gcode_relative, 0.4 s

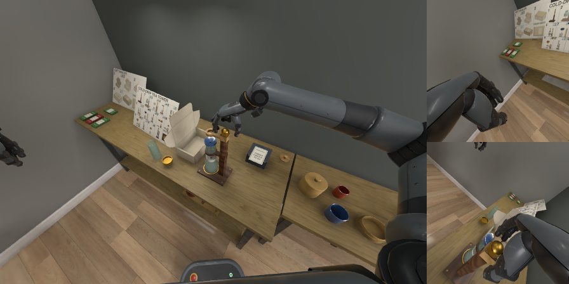R 555 -83 1112, -3 2 -100, 44 90 0, 65, tips 16 5 124, 27 87 125, 6 88 125, -13 40 66. L 442 595 1134, 1 0 -100, -77 -64 -1, 20, tips 17 -29 124, 25 -65 124, 6 -65 125, -13 -41 67. Base. Head -4 46. Camera 131 -5 1491, 69 -4 -72, -6 -100 0

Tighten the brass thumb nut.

T1 G91 G1 X-1.6 Y-2.5 Z0.0
T2 G91 G1 X0.0 Y0.0 Z0.0 A0.0 B0.0 C0.0 S19.8
